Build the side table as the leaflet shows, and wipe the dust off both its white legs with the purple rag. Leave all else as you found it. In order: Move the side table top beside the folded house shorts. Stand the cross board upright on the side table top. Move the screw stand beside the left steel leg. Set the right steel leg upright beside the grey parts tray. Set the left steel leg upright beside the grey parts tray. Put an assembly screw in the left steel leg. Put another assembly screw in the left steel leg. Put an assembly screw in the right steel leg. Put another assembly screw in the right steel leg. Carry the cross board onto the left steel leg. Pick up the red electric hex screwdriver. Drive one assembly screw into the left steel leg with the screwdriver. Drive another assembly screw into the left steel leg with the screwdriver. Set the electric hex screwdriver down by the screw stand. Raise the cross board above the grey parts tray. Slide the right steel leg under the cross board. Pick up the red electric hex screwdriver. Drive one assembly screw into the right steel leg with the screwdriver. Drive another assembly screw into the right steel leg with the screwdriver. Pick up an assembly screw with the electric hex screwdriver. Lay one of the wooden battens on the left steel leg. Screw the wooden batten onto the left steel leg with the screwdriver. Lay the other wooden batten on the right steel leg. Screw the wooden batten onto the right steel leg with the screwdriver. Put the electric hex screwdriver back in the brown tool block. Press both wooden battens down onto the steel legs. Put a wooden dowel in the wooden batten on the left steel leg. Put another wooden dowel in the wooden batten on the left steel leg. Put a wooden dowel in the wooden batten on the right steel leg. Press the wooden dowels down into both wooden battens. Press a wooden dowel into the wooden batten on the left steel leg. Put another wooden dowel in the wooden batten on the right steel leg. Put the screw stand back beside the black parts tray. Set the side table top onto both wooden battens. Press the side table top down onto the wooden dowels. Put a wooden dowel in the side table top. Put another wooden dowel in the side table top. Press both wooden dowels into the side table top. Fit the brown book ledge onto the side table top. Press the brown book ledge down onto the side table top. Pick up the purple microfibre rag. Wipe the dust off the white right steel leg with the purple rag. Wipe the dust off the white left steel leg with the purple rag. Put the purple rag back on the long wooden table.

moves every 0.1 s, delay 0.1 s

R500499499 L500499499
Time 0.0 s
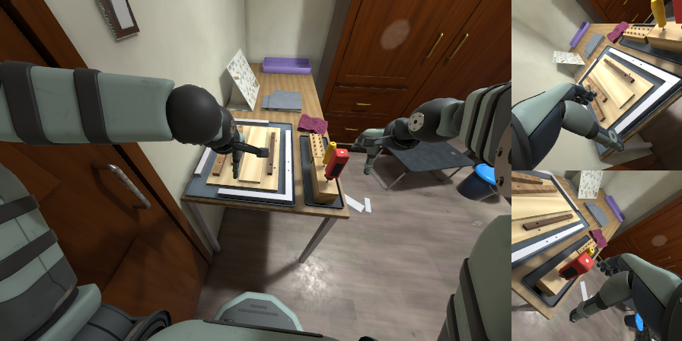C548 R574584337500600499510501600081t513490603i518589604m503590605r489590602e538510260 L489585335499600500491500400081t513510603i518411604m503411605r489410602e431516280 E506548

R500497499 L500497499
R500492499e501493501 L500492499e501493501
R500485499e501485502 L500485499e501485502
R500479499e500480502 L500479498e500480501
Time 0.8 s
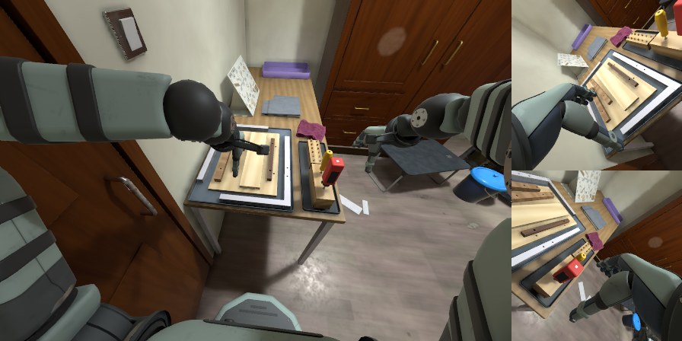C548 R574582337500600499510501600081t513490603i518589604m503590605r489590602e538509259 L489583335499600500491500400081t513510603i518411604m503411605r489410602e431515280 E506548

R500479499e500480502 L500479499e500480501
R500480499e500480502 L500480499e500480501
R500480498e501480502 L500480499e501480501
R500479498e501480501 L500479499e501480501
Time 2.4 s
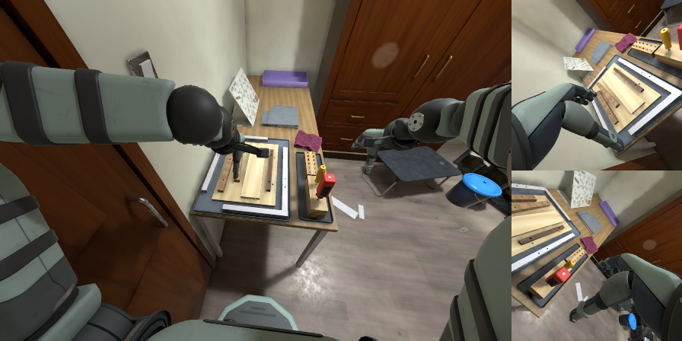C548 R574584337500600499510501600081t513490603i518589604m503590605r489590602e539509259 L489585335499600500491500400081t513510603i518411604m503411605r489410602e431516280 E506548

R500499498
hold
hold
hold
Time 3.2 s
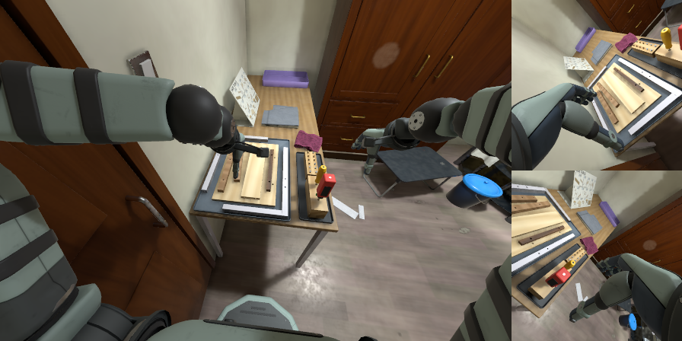C548 R575584337500600499510501600081t513490603i518589604m503590605r489590602e543508257 L489585335500600500491499400081t513510603i518411604m503411605r489410602e431516280 E506548

B498484513
B498480517
B498476520
B498471524
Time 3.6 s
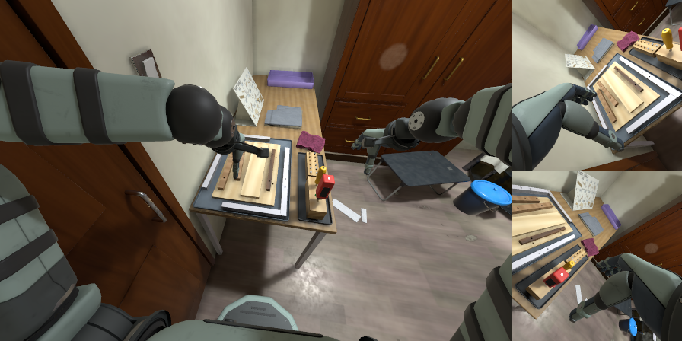C548 R574584337500600499510501600081t513490603i518589604m503590605r489590602e541508257 L489585335499600500491500400081t513510603i518411604m503411605r489410602e430516281 E506548

B497468527
B497464530
B497461533
B497457537
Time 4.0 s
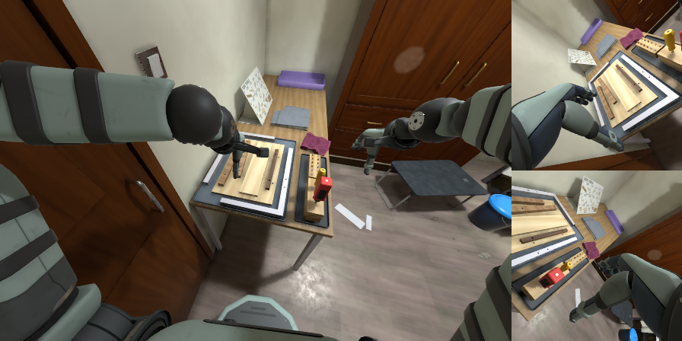C548 R574584337500600499510501600081t513490603i518589604m503590605r489590602e543508257 L489585335500600500491500400081t513510603i518411604m503411605r489410602e431516280 E506548

B497454539
B497450542
B497447544
B496445547
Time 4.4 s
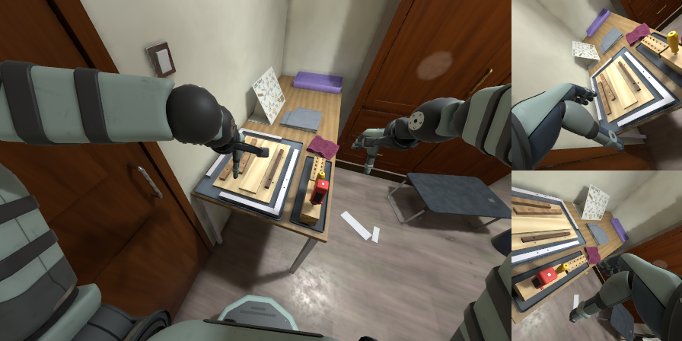C548 R574584337500600499510501600081t513490603i518589604m503590605r489590602e540508257 L489585335500600500491500400081t513510603i518411604m503411605r489410602e429516282 E506548

B496442549
B496439551
B497437552
B497436554
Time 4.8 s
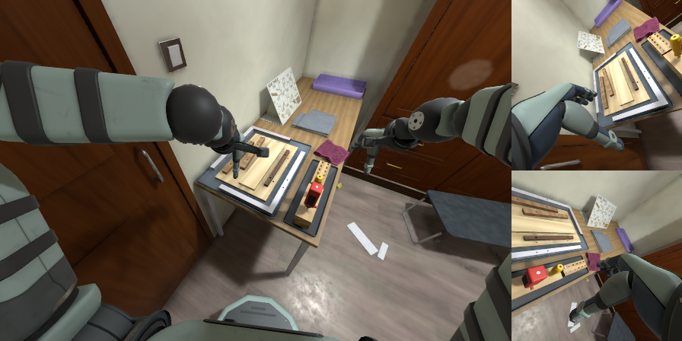C547 R574584337500600499510501600081t513490603i518589604m503590605r489590602e540508257 L489585335500600500491500400081t513510603i518411604m503411605r489410602e429516283 E506548

B496434556
B496432557
L500499498 B497431558
B497431559
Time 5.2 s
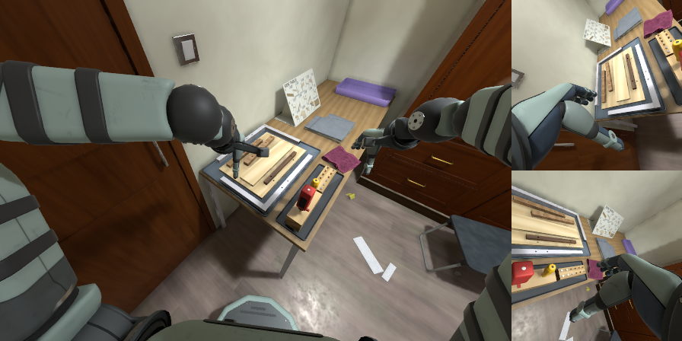C547 R574584337500600499510501600081t513490603i518589604m503590605r489590602e542508257 L489585335499600500491500400081t513510603i518411604m503411605r489410602e431516281 E506548

B496430560
B496429560
B496428560
B497429560
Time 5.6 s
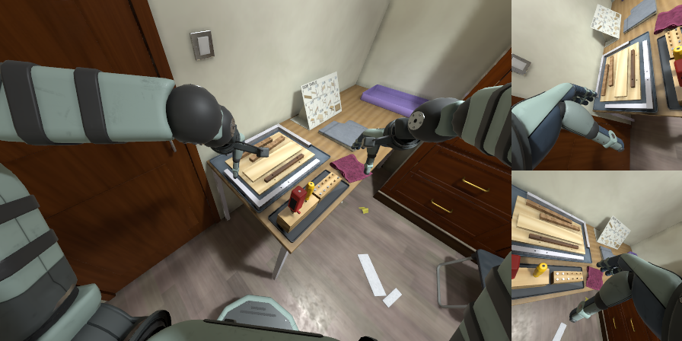C547 R574584337500600499510501600081t513490603i518589604m503590605r489590602e542508257 L489585335499600500491500400081t513510603i518411604m503411605r489410602e431516280 E506548

B497429560
B496430559
B496431558
B496432557
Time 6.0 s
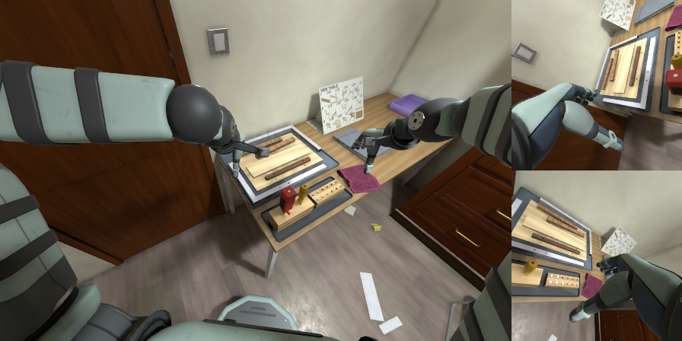C547 R574584337500600499510501600081t513490603i518589604m503590605r489590602e542508257 L489585335499600500491500400081t513510603i518411604m503411605r489410602e430516280 E506548

B497433556
B497434555
B496436554
B496439552
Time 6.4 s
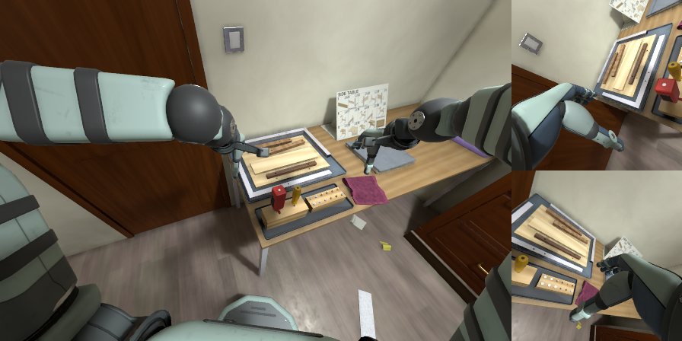C548 R574584337500600499510501600081t513490603i518589604m503590605r489590602e542508257 L489585335499600500491500400081t513510603i518411604m503411605r489410602e430516280 E506548

B497441550
B497443548
B496446545
B496450543
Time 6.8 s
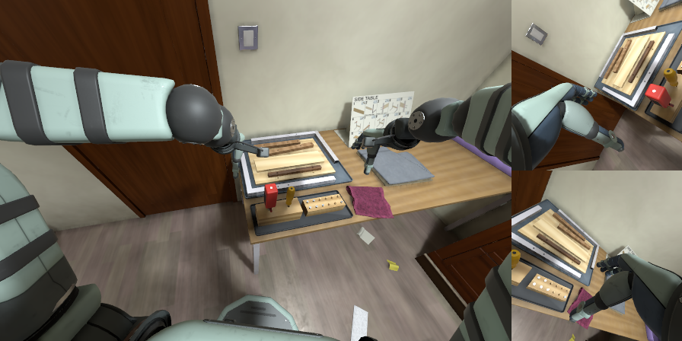C547 R574584337500600499510501600081t513490603i518589604m503590605r489590602e540508257 L489585335499600500491500400081t513510603i518411604m503411605r489410602e429516282 E506548

B497453540
B497455538
B497458535
B497462532
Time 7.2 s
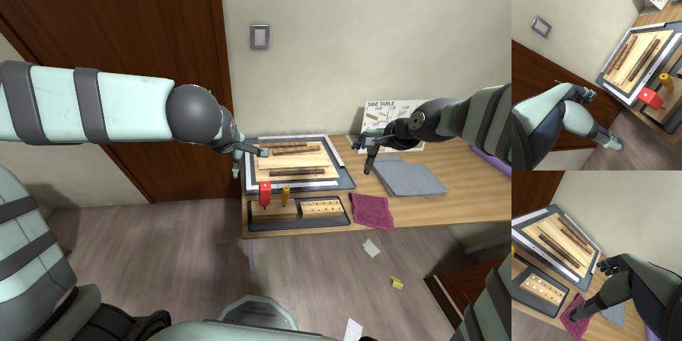C548 R574584337500600499510501600081t513490603i518589604m503590605r489590602e542508257 L489585335499600500491500400081t513510603i518411604m503411605r489410602e430516280 E506548

B497467528
B498470525
B498474522
B498478519
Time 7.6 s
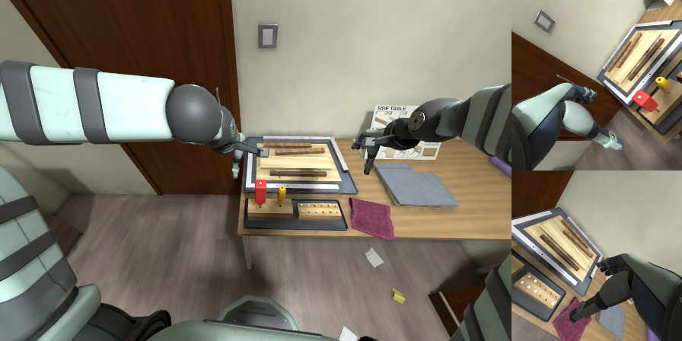C547 R574584337499600499510501600081t513490603i518589604m503590605r489590602e542508257 L489585335499600500491500400081t513510603i518411604m503411605r489410602e430516280 E506548

B498482515
B499486511
B499491508
B499495505
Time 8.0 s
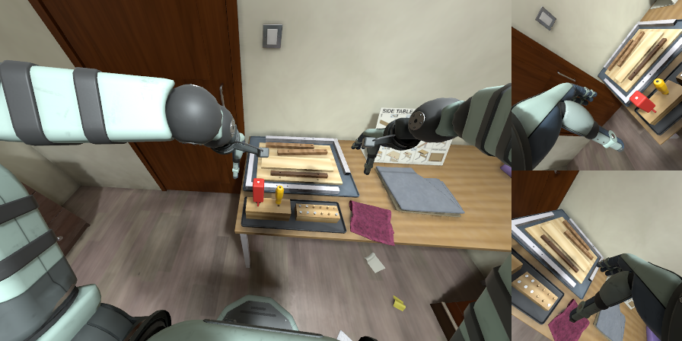C547 R574584337499600499510501600081t513490603i518589604m503590605r489590602e541508257 L489585335499600500491500400081t513510603i518411604m503411605r489410602e430516280 E506548

B502497502
B508495500
B517488499
B526481500
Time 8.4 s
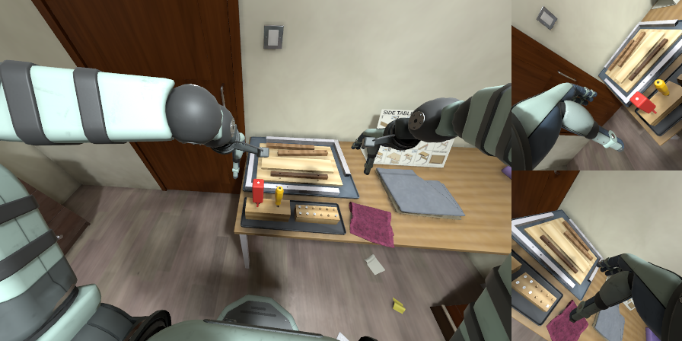C547 R575583337500600499510501600081t513490603i518589604m503590605r489590602e543508257 L490585336500600500491500400081t513510603i518411604m503411605r489410602e431516281 E506548

B534475500
B541470500
B547465500
B551463500
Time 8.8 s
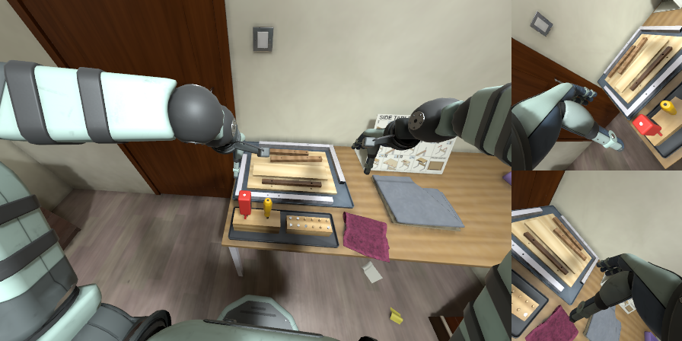C547 R575584338500600499510501600081t513490603i518589604m503590605r489590602e543508258 L489585336499600500491499400081t513510603i518411604m503411605r489410602e431516281 E506548

B552462500
B552462501
B550463501
B547466500
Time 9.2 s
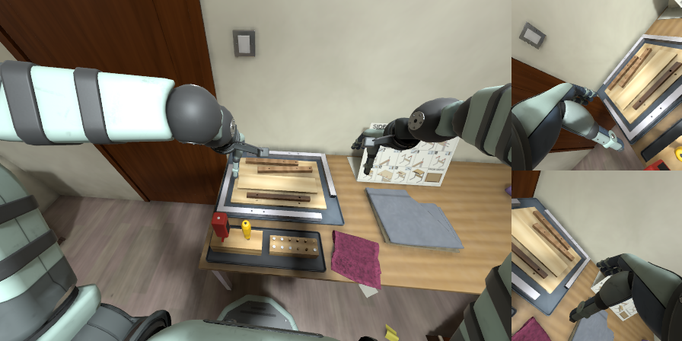C548 R574584337500600499510501600081t513490603i518589604m503590605r489590602e540508254 L489585335499600500491499400081t513510603i518411604m503411605r489410602e428516277 E506548

B542470500
B536474500
B528479500
B519486500
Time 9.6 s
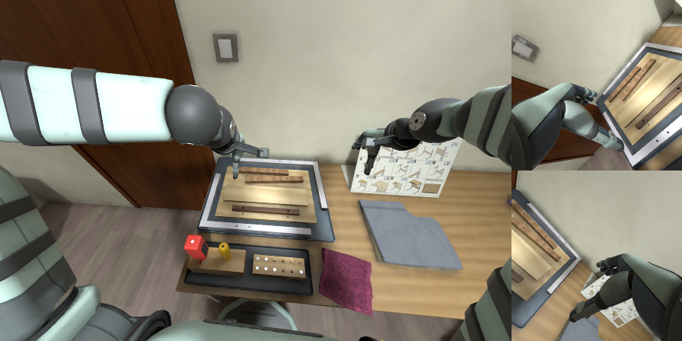C548 R574584336499600499510501600081t513490603i518589604m503590605r489590602e541508255 L489585334499600499491499400081t513510603i518411604m503411605r489410602e430516279 E506548

B509493500
hold
hold
hold
